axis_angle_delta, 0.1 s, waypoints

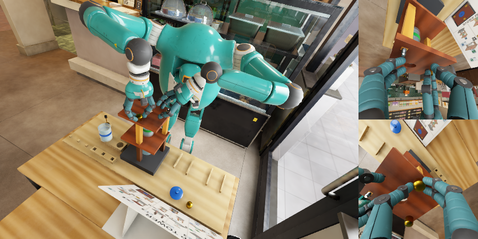R 493 -103 331, -1 0 -100, 61 -79 0, 17, tips 0 -17 145, 12 17 146, -12 17 146. L 434 -39 334, 20 -62 -76, 95 31 0, 51, tips 0 34 145, 12 -34 146, -12 -33 147. Base. Camera 923 95 751, -74 -9 -67, -25 96 15

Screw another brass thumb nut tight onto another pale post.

right position: 0.0 0.0 0.0; rotation: 0.01 -0.01 -1.00 14.7; gripper: 0.2; thumb: 0.0 1.1 -0.4; index: 0.0 -0.7 -0.2; middle: 0.0 -0.7 -0.2
left position: 0.0 0.0 -0.2; rotation: 0.89 0.27 0.36 0.9; gripper: 5.2; thumb: 0.0 0.0 0.0; index: 0.0 0.0 0.1; middle: 0.0 0.0 0.0
base: 0.1 0.1 0.0
